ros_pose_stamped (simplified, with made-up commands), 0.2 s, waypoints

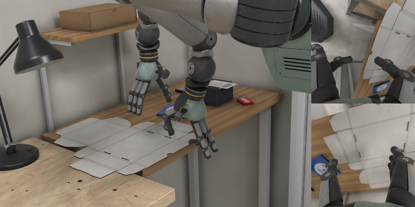R 645 -71 123, 0 0 -100, 14 99 0, 126, tips 0 -75 145, 23 74 147, 0 74 147, -23 74 147. L 446 29 77, 31 4 -95, 94 17 31, 50, tips 0 36 133, 23 -98 134, 0 -32 131, -23 -98 134. Base. Camera -353 1012 616, 64 -70 -32, -75 -66 -6
right_pose: {position: {x: 0.6454, y: -0.0707, z: 0.1229}, orientation: {x: 0.070, y: 0.998, z: -0.001, w: 0.002}}
right_gripper: {position: 0.1261}
right_thumb: {thumb_x: 0.0000, thumb_y: -0.0753, thumb_z: 0.1451}
right_index: {index_x: 0.0230, index_y: 0.0737, index_z: 0.1467}
right_middle: {middle_x: 0.0000, middle_y: 0.0737, middle_z: 0.1467}
right_ring: {ring_x: -0.0230, ring_y: 0.0737, ring_z: 0.1467}
left_pose: {position: {x: 0.4463, y: 0.0292, z: 0.0773}, orientation: {x: 0.635, y: 0.756, z: 0.116, w: 0.108}}
left_gripper: {position: 0.0499}
left_thumb: {thumb_x: 0.0000, thumb_y: 0.0358, thumb_z: 0.1326}
left_index: {index_x: 0.0230, index_y: -0.0976, index_z: 0.1336}
left_middle: {middle_x: 0.0000, middle_y: -0.0317, middle_z: 0.1308}
left_ring: {ring_x: -0.0230, ring_y: -0.0976, ring_z: 0.1336}
base: {forward: 0.0000, left: 0.0000, turn_left: 0.000}

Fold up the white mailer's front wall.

right_pose: {position: {x: 0.6532, y: -0.0799, z: 0.0879}, orientation: {x: 0.078, y: 0.997, z: -0.001, w: 0.008}}
right_index: {index_x: 0.0230, index_y: 0.0736, index_z: 0.1468}
right_middle: {middle_x: 0.0000, middle_y: 0.0736, middle_z: 0.1468}
right_ring: {ring_x: -0.0230, ring_y: 0.0736, ring_z: 0.1468}
left_pose: {position: {x: 0.4446, y: 0.0143, z: 0.0698}, orientation: {x: 0.665, y: 0.718, z: 0.149, w: 0.142}}
left_gripper: {position: 0.0482}
left_thumb: {thumb_x: 0.0000, thumb_y: 0.0344, thumb_z: 0.1307}
left_index: {index_x: 0.0230, index_y: -0.1022, index_z: 0.1289}
left_middle: {middle_x: 0.0000, middle_y: -0.0319, middle_z: 0.1306}
left_ring: {ring_x: -0.0230, ring_y: -0.1022, ring_z: 0.1289}
